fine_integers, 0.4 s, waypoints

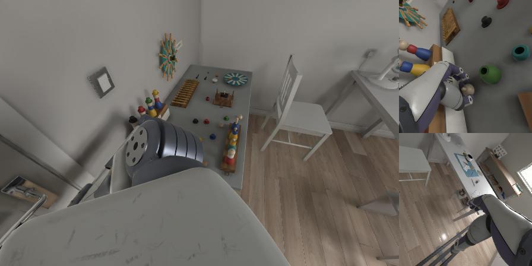R 622 67 1240, 0 0 -100, 100 0 0, 96, tips 15 -12 123, 21 106 124, 4 106 125, -13 107 122, -28 104 102. L 66 647 808, -14 7 -99, -48 -87 0, 23, tips 15 -26 124, 24 -64 125, 6 -64 125, -10 -40 61, -21 -39 55. Base. Head 71 48. Camera 76 74 1435, 22 63 -75, 94 -33 0
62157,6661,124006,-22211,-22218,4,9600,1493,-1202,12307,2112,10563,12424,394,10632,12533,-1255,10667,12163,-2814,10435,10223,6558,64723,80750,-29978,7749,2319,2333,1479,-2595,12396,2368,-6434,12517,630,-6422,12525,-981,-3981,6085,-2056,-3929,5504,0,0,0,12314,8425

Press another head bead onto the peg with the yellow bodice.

62144,6645,124021,-22208,-22224,-2,9600,1492,-1200,12307,2112,10562,12425,393,10631,12533,-1256,10666,12164,-2815,10434,10224,9445,62849,86329,-29288,9729,2280,819,1586,-3888,12090,2264,-5714,12318,609,-5797,12308,-981,-4081,5785,-2097,-4035,5193,15,-12,0,12312,8424
